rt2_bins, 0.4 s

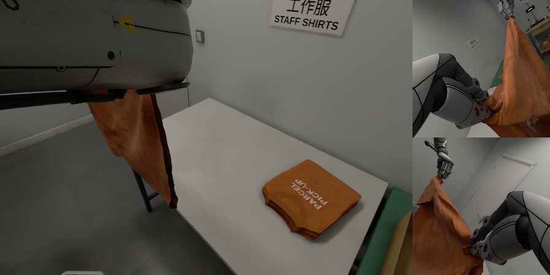R 596 -269 676, 20 42 -88, 36 81 47, 0, tips 17 42 135, 26 54 136, 2 52 134, -12 50 131. L 597 303 604, 20 -43 -88, -38 80 -47, 0, tips 17 -43 134, 26 -55 136, 7 -53 136, -11 -51 131. Base. Camera 424 -637 792, 53 57 -63, 72 -70 -2

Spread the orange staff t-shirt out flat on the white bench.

0 129 127 127 128 128 128 255 128 128 128 128 128 128 128 128 128 128 128 128 129 127 128 128 128 128 255 128 128 128 128 128 128 128 128 128 128 128 128 121 135 129
